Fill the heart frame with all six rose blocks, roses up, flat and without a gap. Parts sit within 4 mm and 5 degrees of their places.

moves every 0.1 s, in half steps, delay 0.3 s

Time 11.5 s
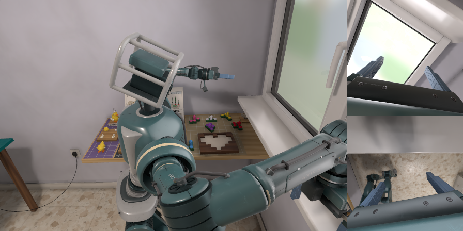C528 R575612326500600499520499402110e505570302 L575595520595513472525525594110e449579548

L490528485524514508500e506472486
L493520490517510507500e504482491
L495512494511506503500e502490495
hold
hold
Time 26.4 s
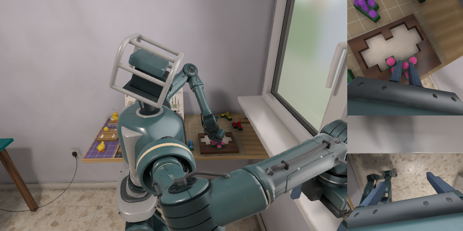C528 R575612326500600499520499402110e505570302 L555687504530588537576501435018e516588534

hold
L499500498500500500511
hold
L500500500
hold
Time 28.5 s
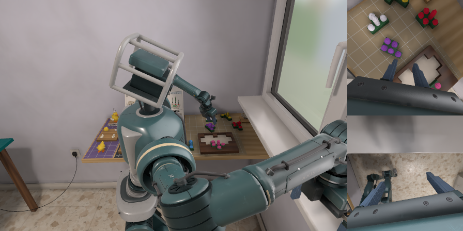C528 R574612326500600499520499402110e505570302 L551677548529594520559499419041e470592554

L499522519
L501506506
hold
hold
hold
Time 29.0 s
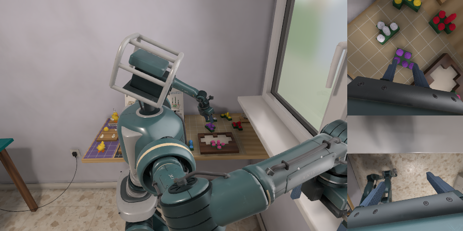C528 R575612326500600499520499402110e505570302 L550683559528594518556500417041e469596555

L501514497
L503528496
L503534496
L501530497502502499489
L499522498
L500512500500500500500
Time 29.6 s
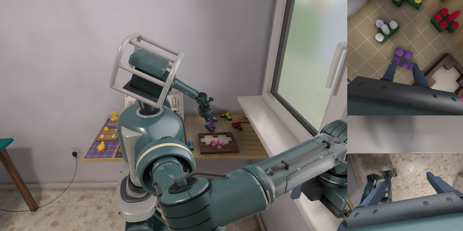C528 R575612326500600499520499402110e505570302 L550688558527594519556500417041e472595555

L503504501
hold
hold
L498500501500500500484
hold
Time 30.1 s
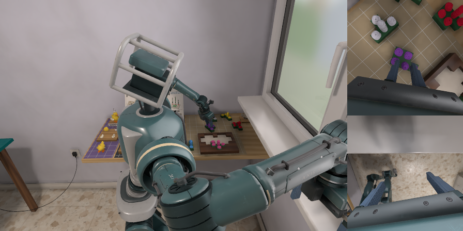C528 R575612326500600499520499402110e505570302 L551691558528594519556500417030e474595555

L500502500
hold
hold
hold
L500476500500500500496
L501448497
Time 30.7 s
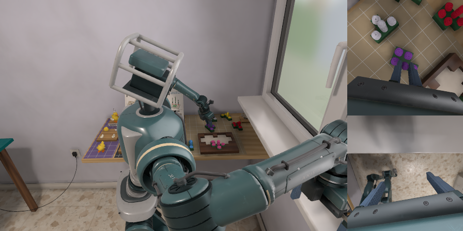C528 R575612326500600499520499402110e505570302 L550691558528594519556500417018e474595555

L506416486500504500500
L512404471500510500500
L530418437500526500500
L545448404500538500500e544458486
L556474383501544502500e568450480
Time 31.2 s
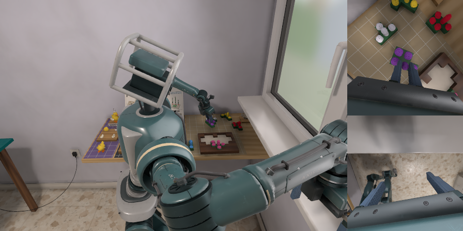C528 R574612326500600499520499402110e505570302 L552676555529594518553500415017e468593555

L558494379498544501500
L555516385497536499500
L547534401499524498500
L531550434499514498500
L515552469
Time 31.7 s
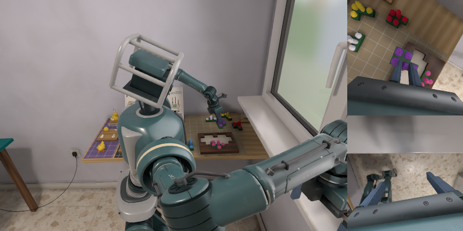C528 R575612326500600499520499402110e505570302 L565670528532594507521500402018e486582548

L505540493
L502522499
hold
hold
hold
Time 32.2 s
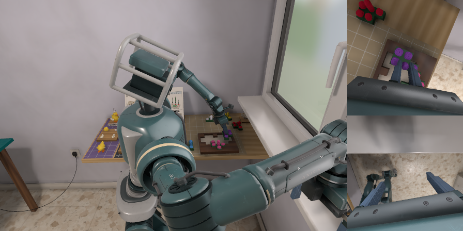C528 R575612326500600499520499402110e505570302 L569680518533594505515500401018e498583544

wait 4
L501508497500498500500
L500516496
L501520497500498500500
L502518499
L500518500
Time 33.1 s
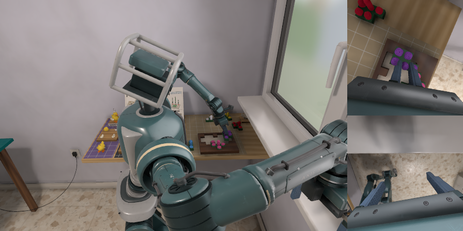C528 R575612326500600499520499402110e505570302 L569682518533594505516500401018e499584544

L500516500
L500510500
L500504500
hold
hold
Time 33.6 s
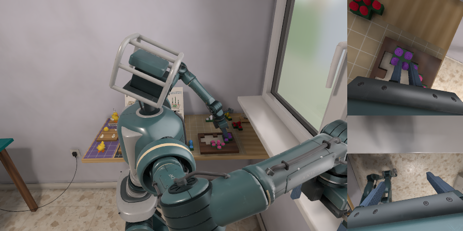C528 R575612326500600499520499402110e505570302 L569686518533594505516500401018e501586544

hold
L502506499
L505510497
L505510497
L502506499
L500504500
hold
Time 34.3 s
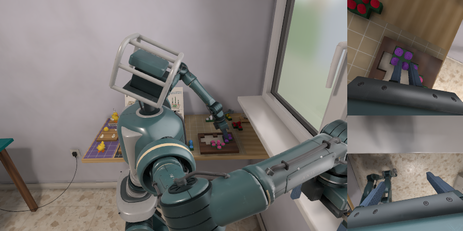C528 R575612326500600499520499402110e505570302 L570688518533594505516500401018e503586543

hold
L500502500500498500511
hold
hold
hold
hold
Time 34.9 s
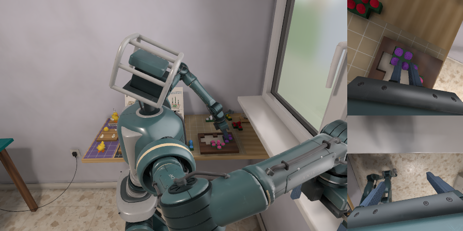C528 R575612326500600499520499402110e505570302 L570688518533594506517500401027e503587543

hold
L500474500
L499450507500498500500
L494434535500486500500
L486440573500468500512
L482462607500446500500
L477488628500428500500
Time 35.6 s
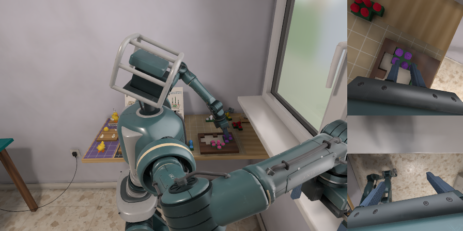C528 R575612326500600499520499402110e505570302 L570682519533594506518500402029e498583544

L475502637501420502500e473516517
L475504637500420500500
L472506637500418500500
L473508634501420502500
L475512628501430502500
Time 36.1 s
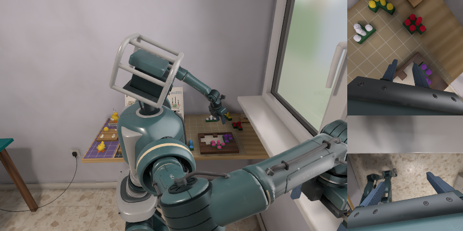C528 R575612326500600499520499402110e505570302 L565675549525594523568500427041e488585549

L476520619503446501500
L482532586502470499500
L489536553
L496526522
L499510507
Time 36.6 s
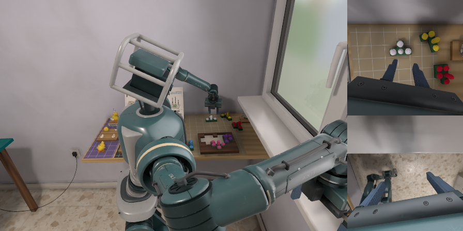C528 R575612326500600499520499402110e505570302 L558679582506594533598501479041e491590550

hold
hold
hold
L502514499
L502528499
L502534499
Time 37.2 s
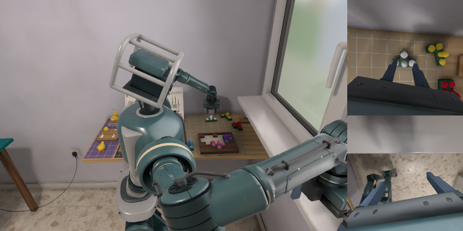C528 R575612326500600499520499402110e505570302 L557683586506594534598500480041e492592550

L502530499500500500489e523506492
L500522500
L500512500
hold
hold
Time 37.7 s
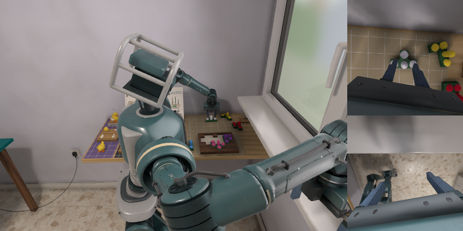C528 R575612326500600499520499402110e505570302 L557690586506594534598501480034e497594549

L500500500500500500484
hold
L500502500
hold
hold
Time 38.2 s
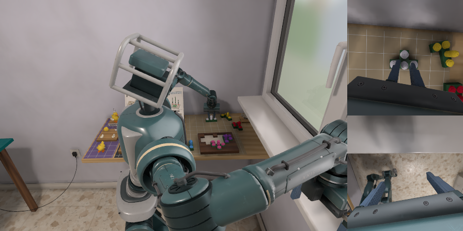C528 R575612326500600499520499402110e505570302 L557691586506594534598500480018e497594548

L500502500500500500495
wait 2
L500478500
L499450498500502500500
L499416489500512500500
L496404475500526500500
L495420460500556500500
L494450449501582502500
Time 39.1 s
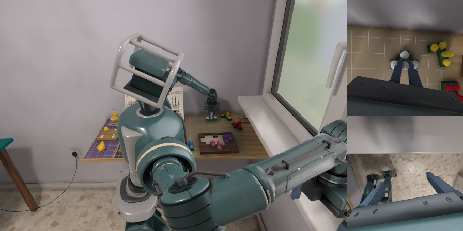C528 R575612326500600499520499402110e505570302 L557684586507594534598500479017e492590549

L493476443501596502500
L492490438500596500500e423540520
L492496434500598500500e431552518
L491498432500600500500e444554514
L490500433500600500500e457550509
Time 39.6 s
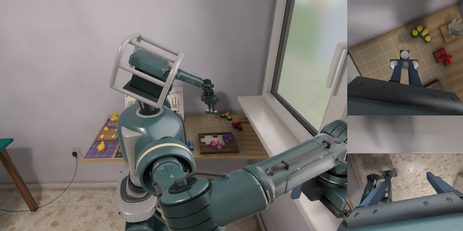C528 R574612326500600499520499402110e505570302 L556669573525594523566501425017e471589553

L485502433500598500500e471544506
L484502431501600502500e486526503
L483500434501598502500
L481502433499600503500
L481500433498600501500
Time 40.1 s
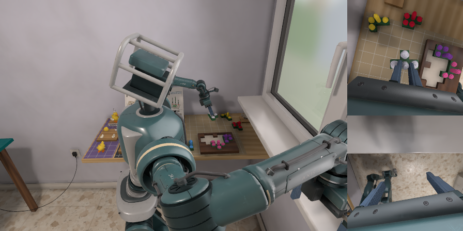C528 R575612326500600499520499402110e505570302 L553669556534594495483500401017e461601556

L482500435500600500500
L478500437500600500500
L478500437500600500500
L477504435500596500500
L476518424500580500500
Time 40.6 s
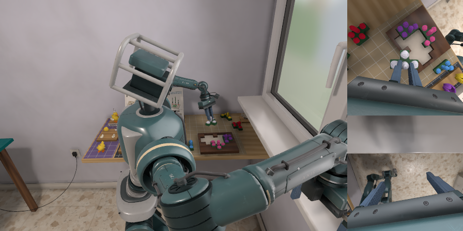C528 R575612326500600499520499402110e505570302 L548669538516594471413500451017e468595555

L476534420500558500500
L483546441500530500500e532506497
L491550471e524512499
L498540492
L499520498500500500500
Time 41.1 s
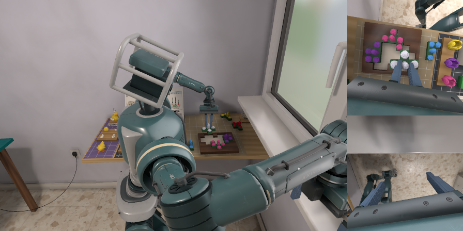C528 R575612326500600499520499402110e505570302 L542674520493594467402499519017e480591553

L500506500
hold
hold
hold
hold
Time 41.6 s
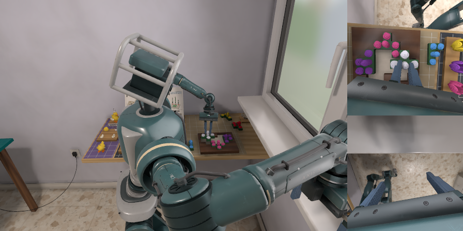C528 R575612326500600499520499402110e505570302 L541681518492594467402499521017e482592553

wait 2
L500508500
L500516500
L500518500
L501516502
L501518502
L500518500
Le510498497
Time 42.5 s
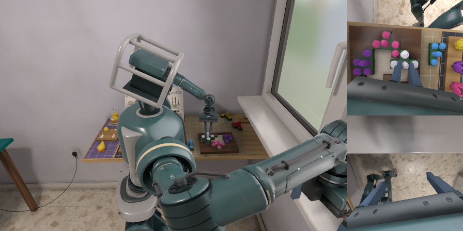C528 R575612326500600499520499402110e505570302 L541683518492594467402499521017e484593552

L500504500
L500500500
hold
hold
L498504496
